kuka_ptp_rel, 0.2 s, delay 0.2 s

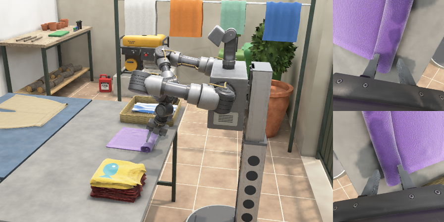R joints 101 8 -118 129 -68 -26 119, 432 -97 49, 33 5 -94, 94 -2 33, 42. L joints 102 6 -120 129 -67 -26 120, 430 90 48, 33 -5 -94, -94 -2 -33, 42. Torso joints 689. Base. Camera 62 1799 923, 16 -92 -37, -98 -17 1

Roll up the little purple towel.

R: PTP_REL {A1 -0.98, A2 0.11, A3 -0.39, A4 -0.70, A5 0.20, A6 -0.84, A7 -0.74}
L: PTP_REL {A1 -0.97, A2 0.11, A3 -0.41, A4 -0.85, A5 0.30, A6 -0.77, A7 -0.90}
